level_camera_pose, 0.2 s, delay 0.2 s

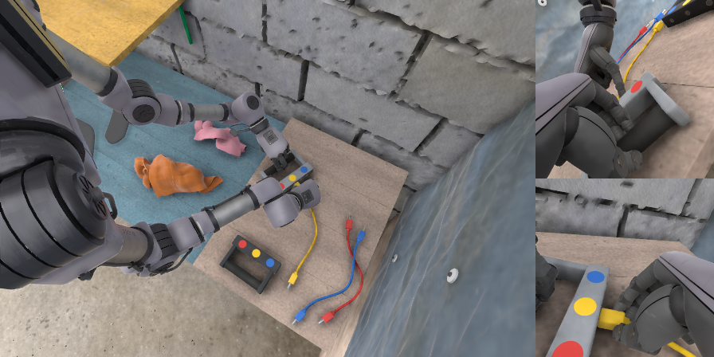R 93 893 364, -9 92 38, 90 -9 42, 10, tips 11 35 124, 22 60 126, 5 59 125, -12 43 56, -28 40 51. L 20 892 454, 28 95 -16, -52 29 81, 20, tips 16 -27 123, 22 -63 124, 5 -61 123, -12 -43 56, -28 -40 51. Base. Camera 917, -1 91 41, 100 2 0
R523723341491592538590491542010t500500500i500500500m500500500r500500500l500500500 L505723363528595484448529581020t500500500i500500500m500500500r500500500l500500500 B500500500

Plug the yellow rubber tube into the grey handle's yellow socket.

R523723341489593535587492549000t507533484i498480492m500483492l500500501 L504726363528595484448529581005t503466487i498517494m500513495l500501500
